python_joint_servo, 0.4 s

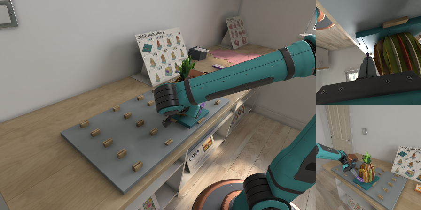R joints -50 -13 131 -45 98 131, 383 145 91, 26 -79 -56, 95 31 0, 1. Camera -91 628 520, 71 -46 -53, -51 -86 6
arm.servo_j([-0.880, -0.233, 2.282, -0.783, 1.707, 2.282])
arm.gripper.move(0.001)

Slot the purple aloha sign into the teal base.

arm.servo_j([-0.870, -0.228, 2.304, -0.790, 1.679, 2.296])
arm.gripper.move(0.000)
